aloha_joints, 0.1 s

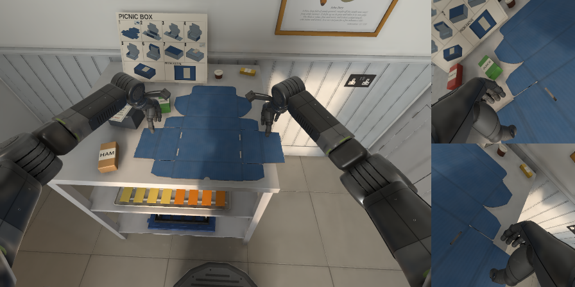R joints 56 18 -49 61 36 -74 30, 615 -162 905, -21 0 -98, 98 0 -21, 60, tips 15 9 124, 21 84 125, 4 84 125, -12 85 122, -28 87 109. L joints 62 33 -65 62 54 -64 27, 613 264 905, -21 0 -98, -98 0 21, 60, tips 15 -9 124, 21 -84 125, 4 -84 125, -12 -85 122, -27 -87 109. Torso joints 389. Base. Head 3 51. Camera 70 5 1475, 63 3 -78, 5 -100 0
[1.085, 0.574, -1.126, 1.074, 0.944, -1.118, 0.471, 0.62, 0.015, -0.009, 0.124, 0.021, -0.084, 0.125, 0.004, -0.084, 0.125, -0.012, -0.085, 0.122, -0.027, -0.087, 0.109, 0.974, 0.314, -0.856, 1.064, 0.624, -1.289, 0.519, 0.62, 0.015, 0.009, 0.124, 0.021, 0.084, 0.125, 0.004, 0.084, 0.125, -0.012, 0.085, 0.122, -0.028, 0.087, 0.109, 0.389, 0.000, 0.000, 0.000, 0.048, 0.890]

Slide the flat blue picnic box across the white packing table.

[1.065, 0.555, -1.128, 1.038, 0.936, -1.094, 0.469, 0.62, 0.015, -0.010, 0.124, 0.021, -0.085, 0.126, 0.004, -0.084, 0.125, -0.012, -0.084, 0.122, -0.028, -0.087, 0.109, 0.952, 0.309, -0.860, 1.043, 0.612, -1.249, 0.516, 0.62, 0.015, 0.010, 0.124, 0.021, 0.085, 0.126, 0.004, 0.084, 0.125, -0.012, 0.084, 0.122, -0.028, 0.087, 0.109, 0.388, 0.000, 0.000, 0.000, 0.047, 0.890]
